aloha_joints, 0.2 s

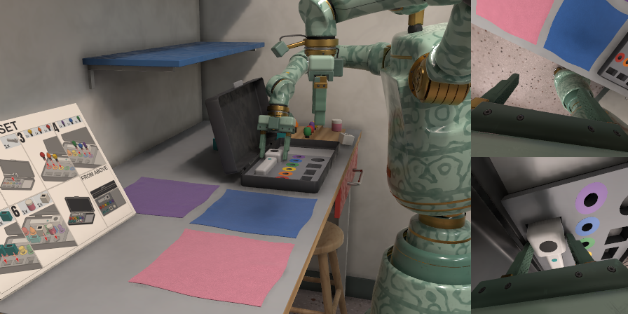R joints 107 40 -110 111 -108 62 -24, 491 -102 41, 8 33 -94, -98 21 -1, 63. L joints 18 129 4 121 156 -93 54, 383 376 267, 0 0 -100, 0 -100 0, 110. Torso joints 221. Base. Camera 438 1433 469, 11 -96 -27, -99 -11 -1
[0.314, 2.254, 0.068, 2.109, 2.726, -1.624, 0.947, 1.00, 1.869, 0.701, -1.915, 1.944, -1.890, 1.084, -0.427, 0.57, 0.221, 0.000, 0.000, 0.000]

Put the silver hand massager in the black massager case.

[0.316, 2.254, 0.067, 2.110, 2.727, -1.624, 0.947, 1.00, 1.884, 0.712, -1.909, 1.956, -1.882, 1.095, -0.433, 0.63, 0.220, 0.000, 0.000, 0.000]
